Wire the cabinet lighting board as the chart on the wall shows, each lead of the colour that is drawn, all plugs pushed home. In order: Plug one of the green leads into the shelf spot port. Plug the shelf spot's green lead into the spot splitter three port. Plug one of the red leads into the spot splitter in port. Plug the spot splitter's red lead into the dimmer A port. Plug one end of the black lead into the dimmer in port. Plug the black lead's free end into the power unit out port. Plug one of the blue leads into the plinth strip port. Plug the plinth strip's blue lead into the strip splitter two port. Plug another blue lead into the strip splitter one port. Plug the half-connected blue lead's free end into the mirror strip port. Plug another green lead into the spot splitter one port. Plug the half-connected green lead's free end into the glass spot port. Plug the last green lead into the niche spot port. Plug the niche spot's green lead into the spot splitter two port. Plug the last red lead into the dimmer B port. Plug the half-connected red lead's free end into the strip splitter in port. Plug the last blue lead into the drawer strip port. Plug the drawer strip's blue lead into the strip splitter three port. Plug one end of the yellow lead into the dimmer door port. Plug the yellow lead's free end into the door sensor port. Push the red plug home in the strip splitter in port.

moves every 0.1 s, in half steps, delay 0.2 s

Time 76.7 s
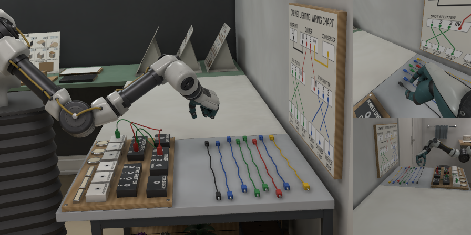C515 R513603646480581554594501534012t515528624i515566626m506543574r490540566l479539559e424590602

R514496480499508498500 B485492519
R516496479500508500500 B486492518
R515498482500508500500 B486492518
R515496484500508500500 B487493517
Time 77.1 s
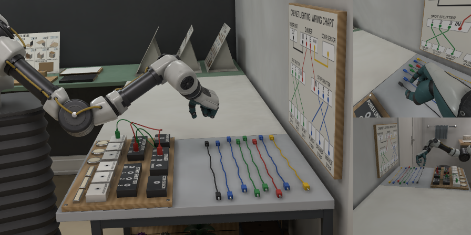C515 R513603647480582554594501533012t515528624i515566626m506543574r490540566l479539559e424588600

R511498483500508500500 B488493516
R512496485500506500500 B489494514
R510496486499506498500 B490494513
R509496488499506498500 B491495511
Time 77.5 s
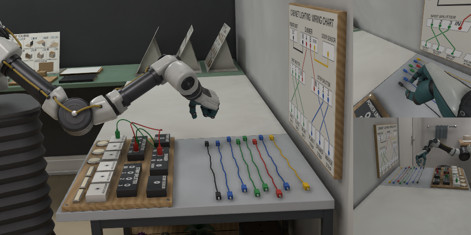C515 R513603647480581555594501533012t515528624i515566626m506543574r490540566l479539559e424587598

R507496489 B492496510
R506496492500504500500 B494497508
R502494495 B495498506
R501496497 B497498504
